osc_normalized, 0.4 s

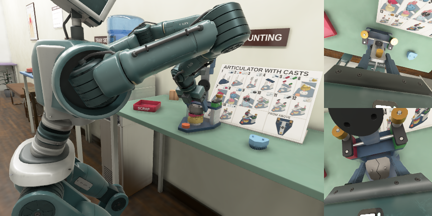R 488 -27 88, 59 26 -77, 41 -91 1, 72. L 534 -4 241, -1 0 -100, 41 -91 0, 40. Base. Camera -4 -703 313, 41 87 -28, 91 -42 4

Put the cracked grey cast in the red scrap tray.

[-0.001, 0.000, 0.008, 0.000, 0.000, 0.000, -0.05, 0.000, 0.000, 0.000, 0.000, 0.000, 0.000, 0.30, 0.000, 0.000, 0.000]
